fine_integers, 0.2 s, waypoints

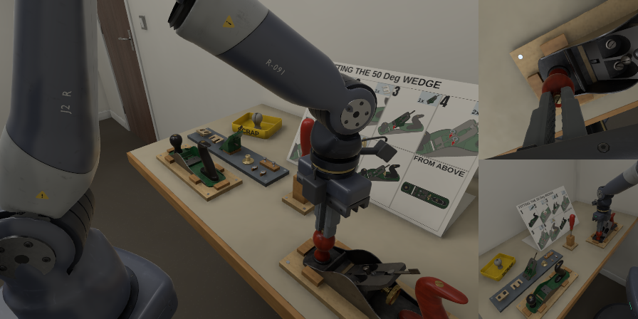R 306 -325 95, 1 1 -100, -61 -79 -1, 10. Base. Camera -90 -360 464, 77 37 -51, 40 -92 -7
30585,-32549,9472,-29634,10125,-144,1003,0,0,0

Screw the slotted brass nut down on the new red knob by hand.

30528,-32554,9447,-29426,10677,-5,759,-6,1,1
